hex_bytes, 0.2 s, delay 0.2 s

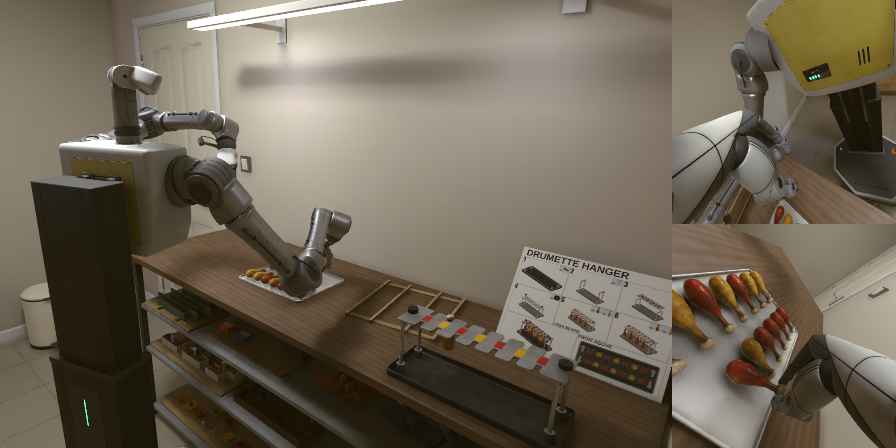R -31 626 1628, 20 95 23, -76 0 65, 7, tips 16 34 134, 17 66 136, 7 48 68, -11 46 60. L -372 303 1455, 0 100 0, -27 0 96, 35, tips 14 -25 134, 25 -77 136, 7 -76 135, -11 -44 71. Base. Camera 691, 0 27 96, 100 -2 0

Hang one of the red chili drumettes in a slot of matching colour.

79A7AA6FC81C6BA814FFF800800800800800800800800800800800800800800800800800800A9C800800800800800800800800800800800800800800800
